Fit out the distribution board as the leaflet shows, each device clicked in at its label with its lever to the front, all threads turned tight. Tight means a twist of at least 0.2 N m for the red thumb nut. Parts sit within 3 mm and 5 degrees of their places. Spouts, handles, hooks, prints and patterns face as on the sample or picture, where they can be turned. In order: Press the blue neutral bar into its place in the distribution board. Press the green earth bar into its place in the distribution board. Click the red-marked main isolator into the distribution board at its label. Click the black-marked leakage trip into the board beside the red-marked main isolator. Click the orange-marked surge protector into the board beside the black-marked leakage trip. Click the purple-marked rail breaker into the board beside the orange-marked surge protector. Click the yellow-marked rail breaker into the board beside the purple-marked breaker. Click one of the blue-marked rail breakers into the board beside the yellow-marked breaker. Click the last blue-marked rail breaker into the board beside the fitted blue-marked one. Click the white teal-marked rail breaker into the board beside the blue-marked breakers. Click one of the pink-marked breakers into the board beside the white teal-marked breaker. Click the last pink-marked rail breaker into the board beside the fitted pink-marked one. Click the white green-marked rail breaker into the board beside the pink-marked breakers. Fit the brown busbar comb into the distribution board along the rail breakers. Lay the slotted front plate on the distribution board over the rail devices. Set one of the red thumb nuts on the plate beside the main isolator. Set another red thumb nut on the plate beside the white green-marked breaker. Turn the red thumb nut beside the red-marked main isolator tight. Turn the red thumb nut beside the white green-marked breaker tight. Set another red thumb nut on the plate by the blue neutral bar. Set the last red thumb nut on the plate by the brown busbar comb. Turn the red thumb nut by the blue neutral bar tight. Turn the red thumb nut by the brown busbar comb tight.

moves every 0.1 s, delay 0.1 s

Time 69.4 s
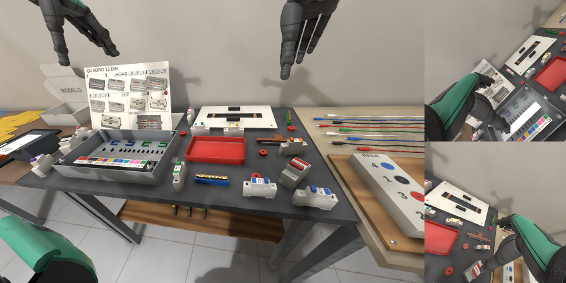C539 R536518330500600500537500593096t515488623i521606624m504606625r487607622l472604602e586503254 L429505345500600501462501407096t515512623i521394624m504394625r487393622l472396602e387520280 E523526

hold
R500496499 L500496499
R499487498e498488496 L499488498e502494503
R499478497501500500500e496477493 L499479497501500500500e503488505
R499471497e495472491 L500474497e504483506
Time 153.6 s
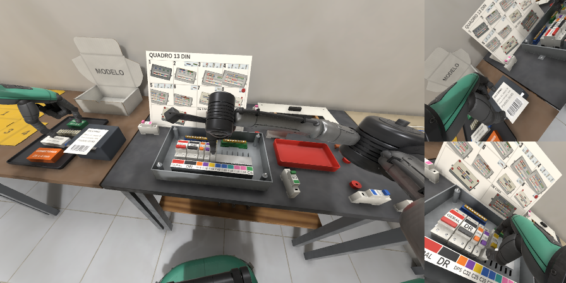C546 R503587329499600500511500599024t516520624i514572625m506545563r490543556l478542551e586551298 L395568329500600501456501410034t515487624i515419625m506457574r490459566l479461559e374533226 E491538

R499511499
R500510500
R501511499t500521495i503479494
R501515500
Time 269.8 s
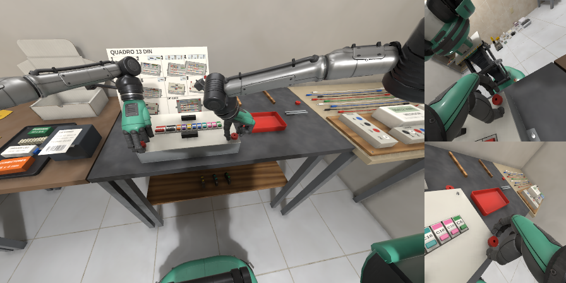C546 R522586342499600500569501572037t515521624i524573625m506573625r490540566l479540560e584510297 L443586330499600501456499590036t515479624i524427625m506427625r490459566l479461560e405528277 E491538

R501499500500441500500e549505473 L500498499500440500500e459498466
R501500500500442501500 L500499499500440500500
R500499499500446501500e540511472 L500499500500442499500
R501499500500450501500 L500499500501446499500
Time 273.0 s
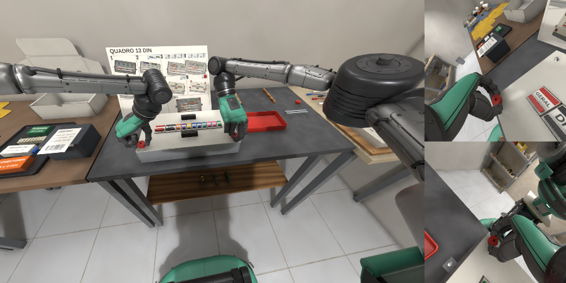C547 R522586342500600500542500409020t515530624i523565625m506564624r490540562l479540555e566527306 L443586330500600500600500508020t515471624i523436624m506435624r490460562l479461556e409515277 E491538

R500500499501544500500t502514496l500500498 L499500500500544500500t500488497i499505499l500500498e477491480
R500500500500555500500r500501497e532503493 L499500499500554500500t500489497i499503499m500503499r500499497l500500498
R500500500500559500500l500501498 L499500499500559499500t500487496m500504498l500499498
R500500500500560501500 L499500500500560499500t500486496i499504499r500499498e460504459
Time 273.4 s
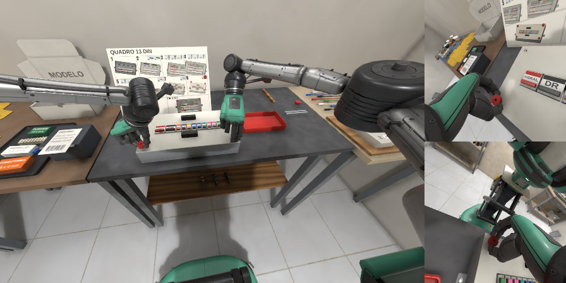C546 R522587342501600500484501401019t515530624i523564625m506564624r491540559l479539553e574529305 L443586330500600500587500451020t516471624i523437625m506435624r490460559l479461553e400512270 E491538

R500500500500560501500e552499477 L498500499500559499500l500499499
R500500500500559501500r499501499l500501499 L498500500501557500500r499499499l500499499
R499500500501556501500e545494470 L498500500501553499500e476513464
R499500500501553501500 L498500500500548499500
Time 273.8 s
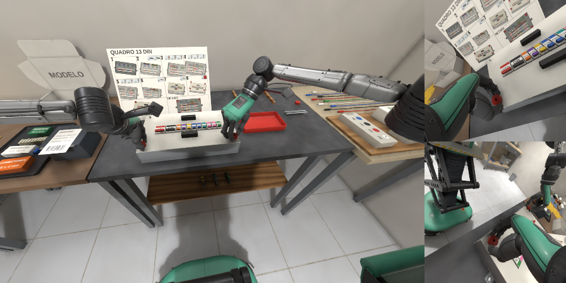C546 R522587342502600499414501449019t515530624i524565625m506564624r490541557l479541551e594528296 L443586330500600499520499402020t516471624i523437625m506436624r490459557l479460552e385515253 E491538

R499500501501548501500i499494498r500502499l500501500 L498500500500544499500t499486496r500499499l500499499
R499500501500543501500e521489479 L498500501500540499500
R499500501500541501500 L499499502501538498500
R499500501500539501500 L499499502501538498500e498521502
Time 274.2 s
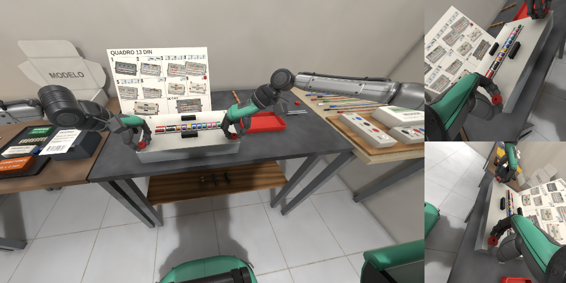C546 R522587342501600499402501519019t515530624i524564625m506564624r490543556l478542551e607525285 L443586330499600499455498411019t517470624i523436625m506435624r490458556l478459551e380519246 E491538

R499500500500538500500 L499499502501539499500
R499500500500538500500e503497497 L499499502500540499500t498487496i499506498m500506498
R499500501500538500500e500506502 L500499502500541499500e505504511
R500500501500542500500e495511508 L500499501500545499500e514511528
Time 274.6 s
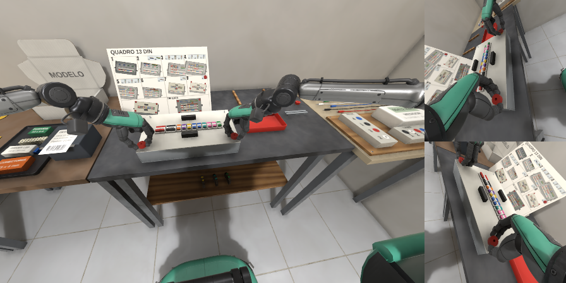C546 R522587342500600499432500574019t514530624i523564625m506564624r490543556l478542551e610522281 L443586330499600500410499455020t517470624i523436625m506435624r490457556l478458551e381526251 E491538

R500500501500548499500 L500499502499552499500
R499500501500553499500 L500499502499557499500e529510542
R499500501500556499500t504514496 L500499501500559499500
R500500501500558499500 L500499501500559499500e540499542
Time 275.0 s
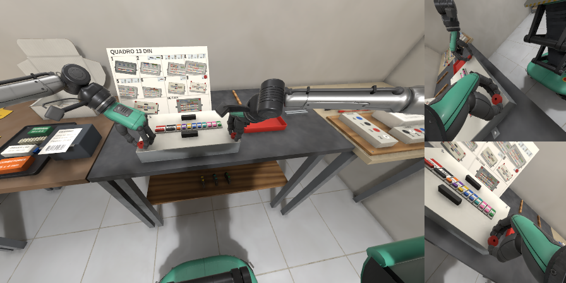C546 R522586341499600499487501599019t514530624i523564625m506564624r490543556l478542551e605523287 L443586330499600500402499520020t516470624i523435625m506434624r490457556l478458551e389530262 E491538

R500500501500559499500e450492531 L501499501499560499500e544494538
R500500501500560499500 L501499501499561500500
R499500500499561499500e448495522 L501499500500560500500e537495525
R499500500499553499500e452486515 L501499500499552500500
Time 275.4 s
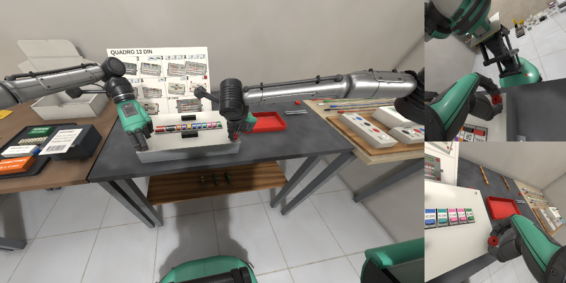C546 R522587342498600501574501567019t515530624i523564625m506564624r490543556l478542551e582520301 L442587330500600501463499593019t515470624i523436625m506434624r490457556l478458551e409529280 E491538

R499499500499542498500t503513497i499495499m500496499e462480507 L501499500499542501500t499489497i500505499m500506498
R500499500499526499500t501506499i500498500m500498500e475485503 L501499499500526501500t499495499i500502500m500503500
R500499500499511499500t500499500i500501500m500500499 L500499499500511500500t500501500i500499500m500499500
Rm500501500
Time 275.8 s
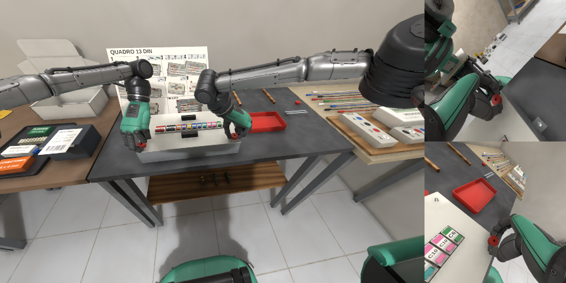C546 R522587342499600501597501523020t515530624i523565625m506565625r490543556l478542551e572514303 L442586330500600501512499599020t515470624i524436625m506434625r490457556l478458551e414527282 E491538

Rt501498500i500502500m500501500 L501499500t500501500i500498500m500498500
R499500499500500500500t501498500i500502500m500502500 Lt500501500i500497500m500497500
Rt501496500i500504500m500504500 Lt500503500i500496500m500496500
R500499499i500502500m500504500 Lm500497500
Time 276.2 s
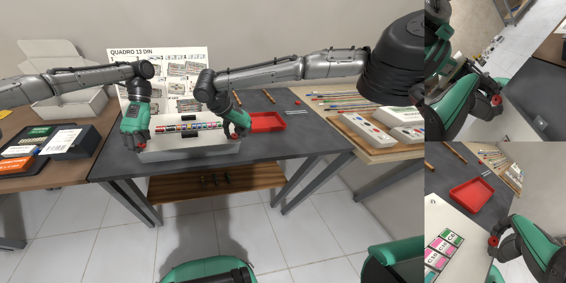C546 R522587342500600501598500521024t515527624i524567625m506566625r490543556l478542551e571514303 L443586330500600500514500599024t515473624i524434625m506432625r490457556l478458551e414527282 E491538

Rt500497500i500502500r500499501l500499501 Lt500503500m500499500r500501502l500501501
Rt500498500i500501500r500499502l500500503 Lt500503500i500498500r500501504l500501503
R500500500i500502500r500498506l500499504 Lm500499500l501502506
Rm500501500r500499504l501498506 Li500498500r500501506
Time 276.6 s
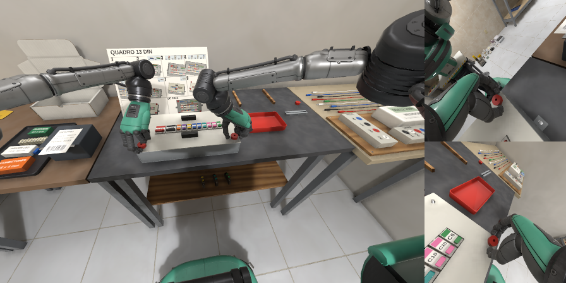C546 R522587342499600501598500521031t515524624i524569625m506570625r490542557l478541552e571514303 L443586330500600500514500599030t515476624i524431625m506430625r490458558l478459552e414527283 E491538

Rt500499500r500497504 Ll500501502
Rr500498503l500499502 Lr500501505l500500502
Rr500499503l500500502 Lr500500502
Rt500498500i500502500m500502500r500500502 Lt500502500i500498500m500498500r500500502l501501502
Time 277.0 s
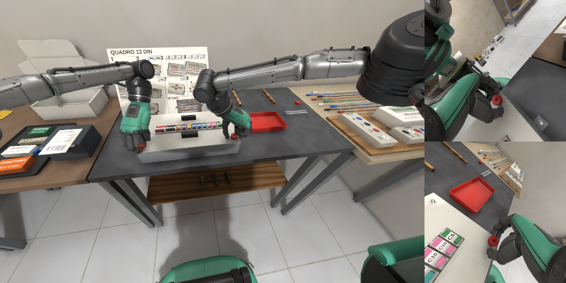C546 R522587342500600501598500521033t515523624i524571625m506571625r490539563l478540557e571514303 L443586330500600500514500599033t515477624i524429625m506429625r490460564l478461557e414527282 E491538

R500499500500490500500r500500502 L500499499500490500500l501500502
R500499500500477500500r500501502 L500499499500477500500
R501498500500462500500 L500498499500461501500e486502493
R501497500500449500500l501499501 L500498500500449501500l500500501
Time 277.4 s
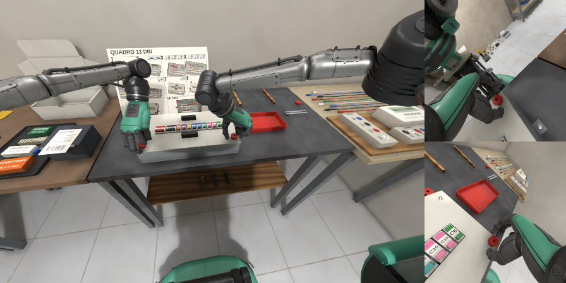C546 R522587342499600500591500542037t515521624i524573625m506573625r490540565l478540559e576512301 L443586330500600500491500600037t515479624i524427625m507427625r490460566l479461559e411528281 E491538

R501498499500442500500e545493480 L500497500500442500500e466501478
R501499499500440500500 L500498499500440499500
R500499499500441500500e549506472 L500499499500440500500e458499463
R500499500500443500500 L500499499500440500500
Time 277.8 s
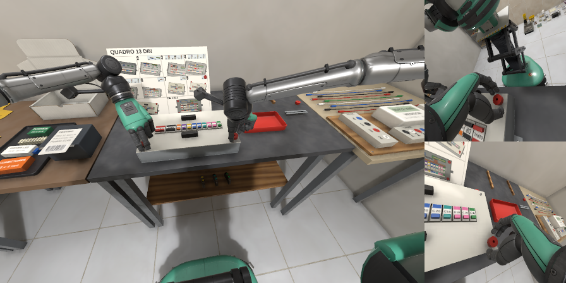C546 R522586342500600499538501593037t515521624i524573625m506573625r490540566l479539560e591511294 L443585330499600500426499567037t515479624i524427625m507427625r490460566l479461560e400529273 E491538

R500499500500446501500e538512473 L500499499500442500500e464494457
R501500500500449501500 L500500499501445500500
R501500501500454501500 L500499500501450500500
R501500501500459501500 L501499500501455499500e484489469
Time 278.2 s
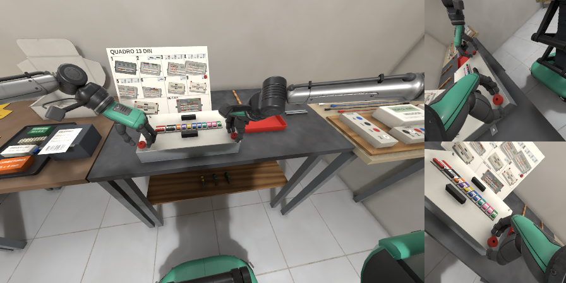C546 R522586341501600499451501587037t515521624i524573625m506573625r490540566l479539560e608517282 L443585330499600499402498479037t515479624i524427625m507427625r490460566l479461560e383526253 E491538

R500499502500461501500e506512497 L501500500501458500500
R500499502500462501500e504523502 L500499500501460500500e495492488
R501501501500461501500e500528507 L500500499500461500500e496488488
R501500501500460500500 L501499500500461500500e499490494
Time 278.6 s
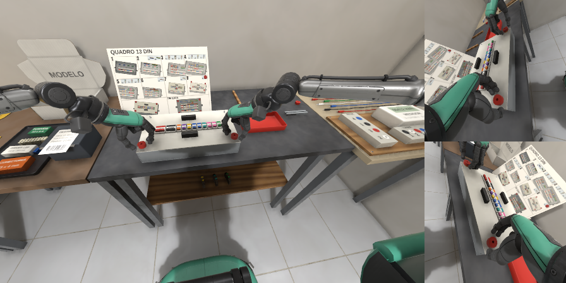C546 R522585342501600499415501553037t515521624i524573625m506573625r490540566l479539560e610521282 L443585330499600500427499432037t515479624i524427625m507427625r490460566l479461560e380522246 E491538

R501499500500459500500 L501499500500461500500e499500500
R500501499500455500500 L500502499500459500500
R499500500500449500500 L499500501500454501500
R499500500500445500500 L500499502500449501500
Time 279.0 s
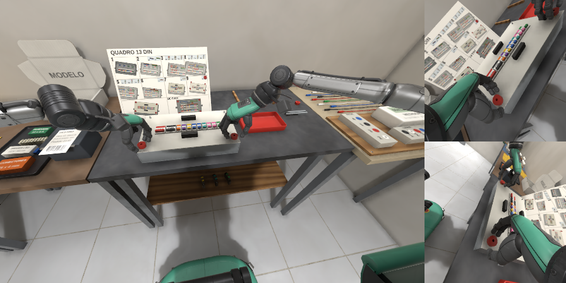C546 R522586342501600499400501494037t515521624i524573625m506573625r490540566l479539560e604528289 L443586330500600499477499403037t515479624i524427625m507427625r490460566l479461560e380521246 E491538

R500500500500442500500 L501500502500445501500
R500500500500441499500e449500528 L501500501500442501500
R499499500500440499500e446493524 L500500500500441501500
R500499500500440499500t500501500 L500500499500440501500t500499500e541493542
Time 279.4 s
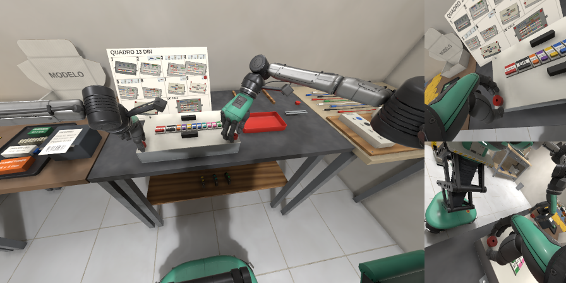C546 R522586342500600500438500421037t515521624i524573625m506573625r490540566l479539560e587531300 L443586330501600500553499415037t515479624i524427625m507427625r490460566l479461560e389518260 E491538

R500501499501440498500t501507499i500498500m500498500r500500499l500500499 L500501499499440501500t501493499i500502500m500502500r500500499l500500499
R501501500501446498500t500501500i500501500m500500501r499500500e467494507 L501501499498446501500t500499500i500499500m500500501r500500501l501500500e537498530
R501500501501456498500t500506499i500497500m500497500r500500499e476486503 L501502499498456501500t501494499i500502500m500503500r500500499l500500499e531494522
R501500501501471499500t500499500i500499500m500499500r500500501l500500501 L501500500499471501500t500501501i500501501m500501501r500500501l500500501e522494513
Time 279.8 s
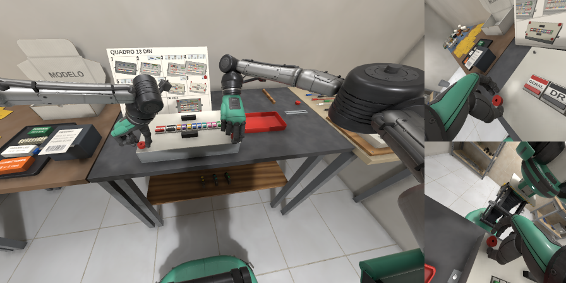C546 R522587342500600500526500403033t515524624i524572625m506572625r490540566l479539559e567527306 L443586330501600500600499492033t515476624i524428625m507427625r490460566l479461559e407516276 E491538

R500500500501487499500t500505501i500493501m500493500 L501499499500487500500t500495501i500507501m500507500
R500500499t500509501i500489500m500489500 L500500499500497500500t500492501i500511500m500511500
Rt500504500i500494500m500495500 Lt500498499i500502499m500502499
R501499500500500500500t500505498i500498499m500498499r500500499l500500499 Lt500492498i500503499m500504499r500500498l501500498
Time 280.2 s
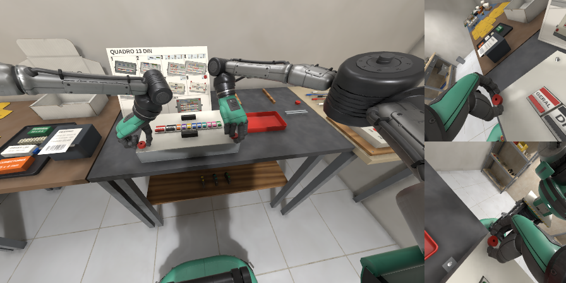C546 R522586342500600501544501410023t515528625i524566626m506566625r490540566l479539560e566526306 L443586330500600500599499510023t515472625i524434626m507434626r490460566l478461560e409515278 E491538

Rt501511496i499497498m500497498r500500497l501500497 Lt501486495i499504498m499505497r500500497
Rt501515495i499495498m500495497 Lt501484495i499507498m499507497l501500497
Rr500500497l501501497 Lt501485496m500507498r500500497l501500497
R500499499t501514496i499494498m500493497r500500497l501500497 Lm500507498r500500497
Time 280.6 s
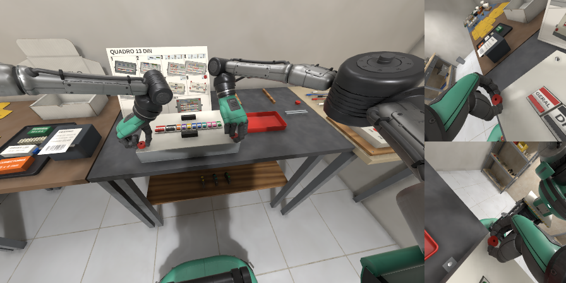C546 R522587342500600501544500410020t515529624i524564625m506565625r490540564l479539558e566526306 L443586330500600500600500510019t515470624i523436625m506435625r490460564l479461558e410515278 E491538

Rm500493498r500500497 Lr500500497l501500497
R500499499500507500500r500500497l500500498 L500499500500507500500i499505499r500500497
R500499500500520500500i499494499m500494498r500500497l500500498e505500499 L499499500500520500500t501488497i499504500m500505498l500500498
R500500500500536500500 L499499500500535500500t501490497i500503499m500504498r500499497l500500498
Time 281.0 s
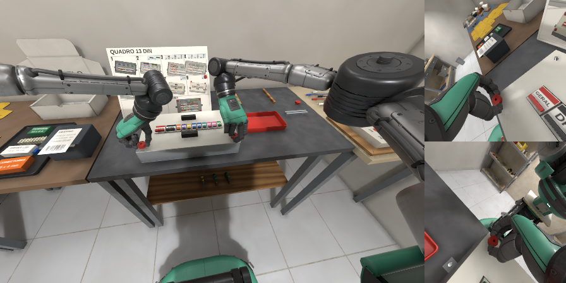C546 R522587342500600501540500408020t515530624i524564625m506564625r490540561l479539555e566527306 L443586330500600500600500506019t515470624i523436624m506435625r490460561l480461555e409515277 E491538

R500500500500549500500t502514496r500501497l500501498e525502495 L499500500500549500500t501489497i500503499m500505498e472490477
R500500500500557501500 L499500500500557499500t501487496i500504499r500499498l500499498
R500500500501560501500 L499499500500560499500t501485496m500505498r499499498e461497461
R499500500500560500500 L499500500500560499500t501484495i499504499
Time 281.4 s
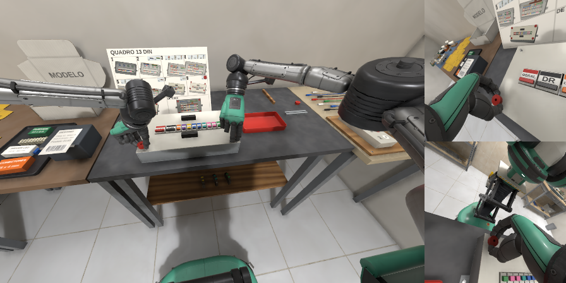C546 R522587342501600500475500403020t514530624i524564625m506565625r490540558l479540552e576528304 L443586330500600499583499444020t515471624i524437625m506436625r491459558l479461552e398513269 E491538

R499500500500560501500t503514496r499501499l500501499e551496475 L499500500501558499500m500505498r499499499l500499499
R499500501501558501500 L499500500501555499500t500485495r500498499
R500500501501554501500 L499499500501551499500e480510468
R500500501500550501500r500502499l500501499 L499500500500547499500
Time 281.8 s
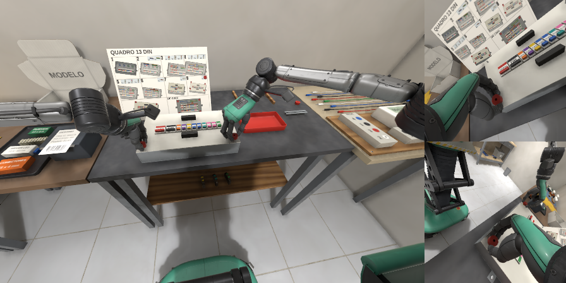C546 R522587342502600500409501458020t515530624i524564625m506564625r490541557l478541551e596527295 L443586330500600499512499401019t516470624i523436625m506436625r490458556l478459551e384516252 E491538

R500500501500545501500e524488477 L499499501500542499500
R499500501500542501500 L499499501500539499500
R499500501501540501500 L500499501501538498500e496517499
R499500501501539501500e507485489 L500499502501538498500t499487496i499507498m500507498l500499500e497526504
